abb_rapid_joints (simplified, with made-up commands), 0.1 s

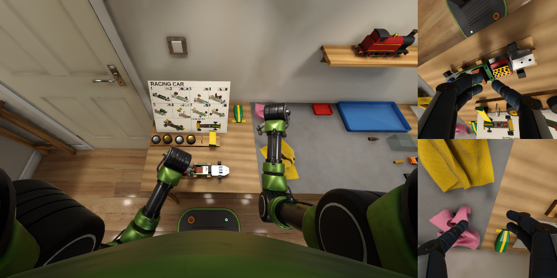R joints 5 6 104 -31 -86 -113, 550 -306 932, 17 9 -98, -30 95 3, 67, tips 0 -43 146, 12 41 147, -12 41 147. L joints -28 -19 128 -29 -96 -95, 352 105 920, 7 -26 -96, 52 84 -19, 14, tips 0 16 145, 12 -15 147, -12 -15 147. Torso joints 697. Base. Head 0 62. Camera 96 0 1684, 47 0 -88, 0 -100 0
T_ROB_R: MoveAbsJ [5.1,6.1,104.2,-31.1,-85.6,-113.0], v10, fine, tool0;
T_ROB_R: g_MoveTo 66.9;
T_ROB_R: Set_thumb [0.0,-42.7,145.7];
T_ROB_R: Set_index [11.5,41.2,146.8];
T_ROB_R: Set_middle [-11.5,41.2,146.6];
T_ROB_L: MoveAbsJ [-27.9,-19.3,128.3,-28.6,-96.3,-95.2], v10, fine, tool0;
T_ROB_L: g_MoveTo 14.0;
T_ROB_L: Set_thumb [0.0,16.0,145.2];
T_ROB_L: Set_index [11.5,-15.1,146.6];
T_ROB_L: Set_middle [-11.5,-15.0,146.7];
Set_torso [697.2];
Set_base [0.0,0.0,0.0];
Set_head [0.0,62.1];

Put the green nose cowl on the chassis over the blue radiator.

T_ROB_R: MoveAbsJ [-0.6,12.8,92.1,-33.9,-84.5,-98.3], v500, fine, tool0;
T_ROB_R: g_MoveTo 67.3;
T_ROB_R: Set_thumb [0.0,-42.4,145.4];
T_ROB_R: Set_index [11.5,41.6,146.8];
T_ROB_R: Set_middle [-11.5,41.6,146.6];
T_ROB_L: MoveAbsJ [-20.4,-19.6,129.2,-22.1,-90.2,-122.1], v300, fine, tool0;
T_ROB_L: g_MoveTo 13.9;
T_ROB_L: Set_thumb [0.0,15.7,145.2];
T_ROB_L: Set_index [11.5,-14.9,146.7];
T_ROB_L: Set_middle [-11.5,-14.7,146.7];
Set_base [0.0,0.1,0.0];
